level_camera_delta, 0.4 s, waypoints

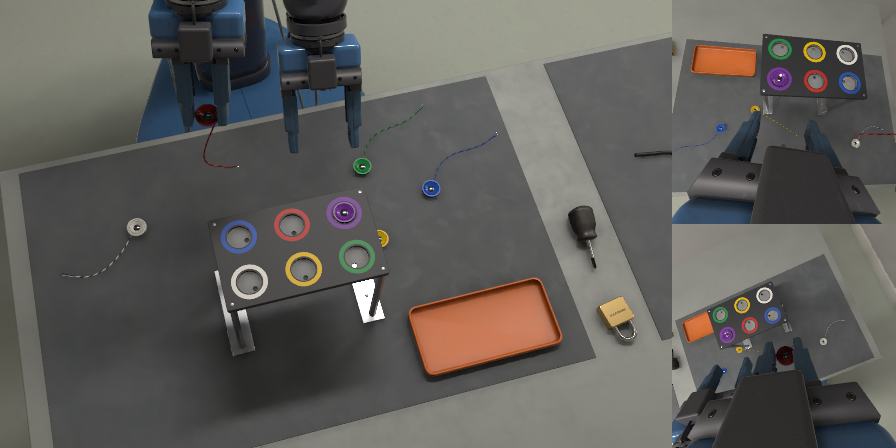R -118 805 489, 1 85 -53, -100 0 -3, 27. L 15 908 516, 7 79 -61, -99 0 -12, 64. Camera 1128, 3 91 40, 100 -3 0

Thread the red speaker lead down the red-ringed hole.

R554461446501512500473 L476490469472508498500
